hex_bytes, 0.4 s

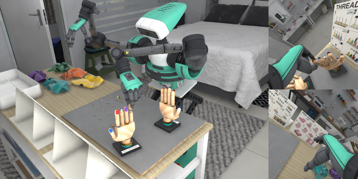R -335 319 1309, -1 100 1, -72 0 -69, 96, tips 15 -12 123, 21 106 124, 4 106 125, -13 107 122, -28 104 102. L -43 483 849, 2 100 -4, -52 5 85, 6, tips 15 -31 124, 16 -57 126, 7 -45 66, -10 -42 58, -21 -41 53. Base. Camera 1512, -3 44 90, 100 6 0

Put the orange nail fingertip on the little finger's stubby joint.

8008008008008008000008008008008008008008008008008008008008008008007F9805816800800800FFF800800800800800800800800800800800800800800800800800800
